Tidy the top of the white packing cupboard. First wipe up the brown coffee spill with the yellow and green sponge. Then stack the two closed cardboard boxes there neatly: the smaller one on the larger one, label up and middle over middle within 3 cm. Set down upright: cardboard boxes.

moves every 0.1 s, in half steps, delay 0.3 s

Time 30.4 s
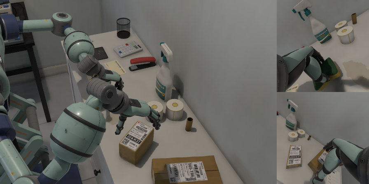C542 R501681406500600499593500536096t515488623i521606624m504606625r487607622e432681346 L476739507500600500414500448041t516486625i521429626m504430626r487434622e411684563

hold
L491498509i500502500m500501500
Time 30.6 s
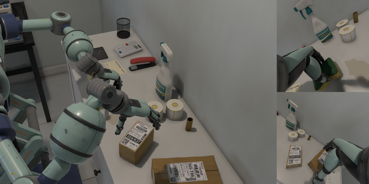C542 R501681405500600499593500536096t515488623i521606624m504606625r487607622e432681346 L475739508500600500414500448042t516486625i521429626m504430626r487434622e410685566

L478498527t499492500i500503500
L465500548t499491499
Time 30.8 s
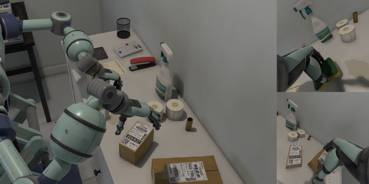C542 R501681405500600499593500536096t515488623i521606624m504606625r487607622e432681346 L475739508500600500414500448042t516487625i521429625m504430626r487434622e410685566

L455500562e456498556
L457508559t499492499
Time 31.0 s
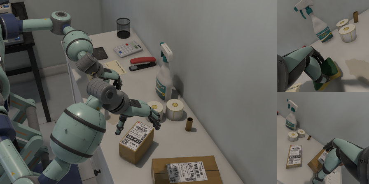C542 R501681405500600499593500536096t515488623i521606624m504606625r487607622e432681346 L474739509500600500414500448043t516487625i521428626m503430626r487434622e409685566

L470520540t499494499
L481532520
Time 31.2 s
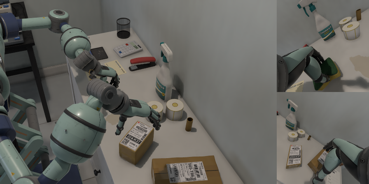C542 R501681405500600499593500536096t515488623i521606624m504606625r487607622e432681346 L470739515500600500414500448042t516486625i521429626m503430626r487434622e406685571

L491536505
L498530502t499494500
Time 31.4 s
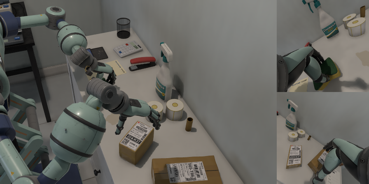C542 R501681406500600499593500536096t515488623i521606624m504606625r487607622e432680346 L466740521500600500414500448041t516485625i521429626m503430626r487434622e401684577

L498516500
hold
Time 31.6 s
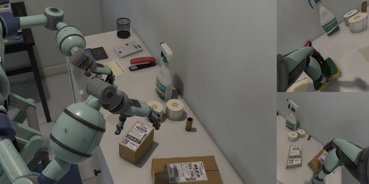C542 R501681405500600499593500536096t515488623i521606624m504606625r487607622e432681346 L465744522500600500414500449042t516486624i521429626m503430626r487434622e399686579

hold
hold
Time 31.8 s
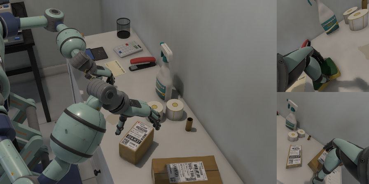C542 R501681405500600499593500536096t515488623i521606624m504606625r487607622e432681346 L465747522500600500414500448043t516487625i521429626m503430626r487434622e398688579

Lt499495500i499500500m501499500r501500500
Lt499503501i500490501m500489501r500488502
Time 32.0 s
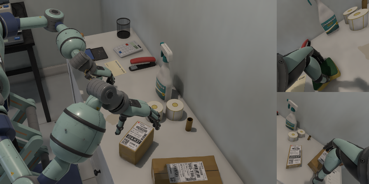C542 R501681405500600499593500536096t515488623i521606624m504606625r487607622e432681346 L465747522500600500414500448043t516487625i521429626m503430626r487434622e398688579

Lt499512500i500479500m500480500r500477501
Lt499514499i500478499m500480499r500474499
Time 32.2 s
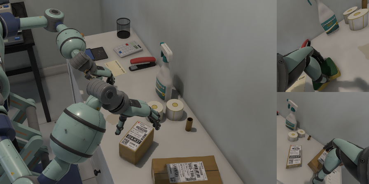C542 R501681405500600499593500536096t515488623i521606624m504606625r487607622e432681346 L465747522500600500414500448043t516487625i521429626m503430626r487434622e398688579

Lt500512499m500484499r501480498
Lt500506499r501490498
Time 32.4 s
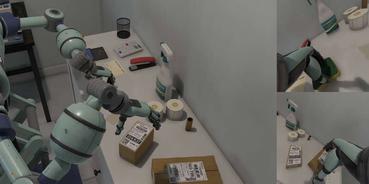C542 R501681405500600499593500536096t515488623i521606624m504606625r487607622e432681346 L465747522500600500414500448053t515491625i521423627m504423627r487426623e398688579

hold
Lt500499500
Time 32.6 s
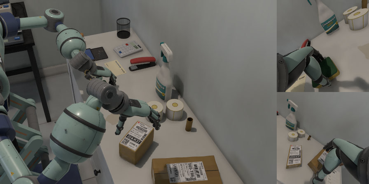C542 R501681405500600499593500536096t515488623i521606624m504606625r487607622e432681346 L465747522500600500414500448076t515500625i521407626m504409626r487409623e398688579

R495506505502506500500 L496486499
R497520522504520499500 L496466499
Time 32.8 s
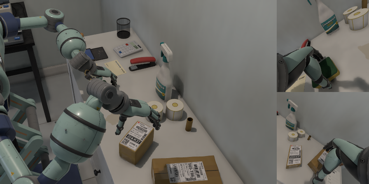C542 R501681405500600499593500536096t515488623i521606624m504606625r487607622e432681346 L465747522500600500414500448084t515503624i521404625m504404626r488403621e398688579

R499532536504530499500 L498442500e508470501
R498536542504536499500 L498426500e510460501
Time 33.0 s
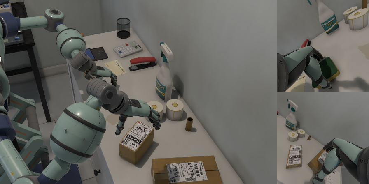C542 R501681405500600500593500536096t515488623i521606624m504606625r487607622e432681346 L465747522500600500414500448084t515503624i521404625m504404626r488403621e398688579

R498536544506538499500 L496414499e508458503
R498536544506536499500 L490412501e503462505
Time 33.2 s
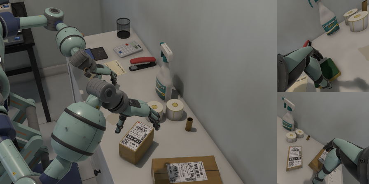C542 R501684409501600501596499528096t515488623i521606624m504606625r487607622e433682346 L465743522500600500414500448084t515503624i521404625m504404626r488403621e398687579

R500536544506536499500 L485408504e499458508
R500536544506538499500e541526554 L479404505e497454510
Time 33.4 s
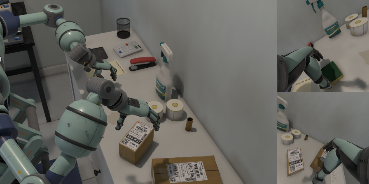C542 R502688413501600503599499515096t515488623i521606624m504606625r487607622e436684349 L465734523500600500414500448084t515503624i521404625m504404626r488403621e399682580

R498536546506538501500e538508546 L477404507e497452510
R498536544506536501500e538500546 L477408507
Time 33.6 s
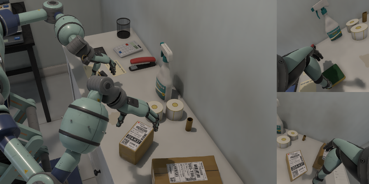C542 R502691418502600505600498502096t515488623i521606624m504606625r487607622e439688353 L464725523500600500414500448084t515503624i521404625m504404626r488403621e399678581

R500536544506536499500e537502550 L479416507
R498536542506538499500e537510556 L483438504
